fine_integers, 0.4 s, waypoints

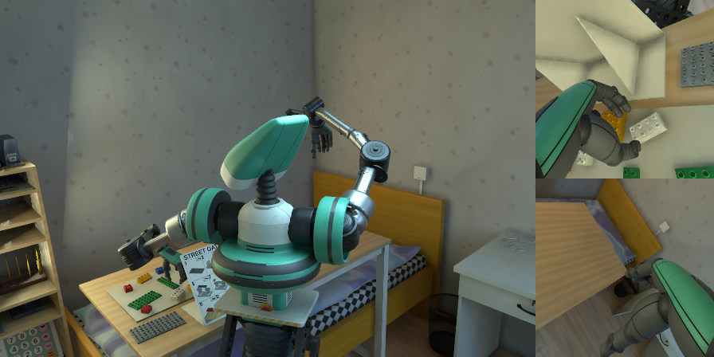R 528 -20 588, 0 0 -100, 100 0 0, 96, tips 15 -12 123, 21 106 124, 4 106 125, -13 107 122, -28 104 102. L 243 523 87, 0 -1 -100, -2 100 -1, 43, tips 15 -18 124, 24 -76 125, 6 -76 125, -10 -40 66, -22 -39 59. Base. Camera -1116 -452 971, 89 35 -27, 36 -93 -4
52832,-2034,58815,-22205,-22208,54,9600,1493,-1202,12307,2112,10564,12424,394,10633,12533,-1255,10668,12163,-2816,10435,10223,24334,52331,8652,388,-31390,175,4301,1522,-1791,12404,2378,-7576,12504,582,-7608,12493,-971,-4013,6596,-2168,-3875,5928,0,0,0

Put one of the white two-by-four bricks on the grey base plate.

52861,-2040,58786,-22203,-22207,58,9600,1492,-1200,12307,2113,10562,12425,393,10631,12533,-1256,10666,12164,-2816,10434,10224,24304,51843,2974,371,-31368,166,4329,1528,-1746,12397,2379,-7559,12487,585,-7582,12489,-976,-4030,6622,-2154,-3916,5923,-6,-11,-1
